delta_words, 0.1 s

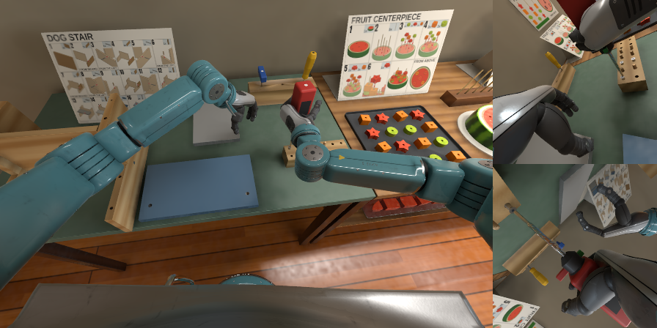R 170 366 457, 60 2 80, -80 -2 60, 6, tips 9 17 125, 20 42 107, 5 34 97. L -8 452 457, 0 100 1, -62 0 -79, 59, tips 16 -10 124, 21 -83 125, 4 -83 125. Base. Camera 1367, 0 83 56, 100 0 0

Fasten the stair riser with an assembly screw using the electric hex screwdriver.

R up 13 tipaway 0 close 6t502527497i499491494m500495494 L right 0 close 1t500500500i500500501m500500501 B500500500
